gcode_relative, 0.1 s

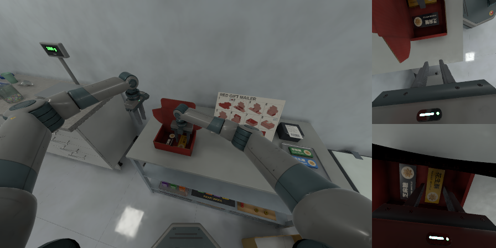R 653 26 32, 0 0 -100, -25 -97 0, 63. L 702 277 181, 0 0 -100, -97 25 0, 36. Base. Head 0 45. Camera 139 2 718, 70 0 -71, 0 -100 0

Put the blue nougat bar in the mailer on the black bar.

T1 G91 G1 X-1.2 Y-4.5 Z25.9 A0.1 B-0.1 C0.9 S62.7
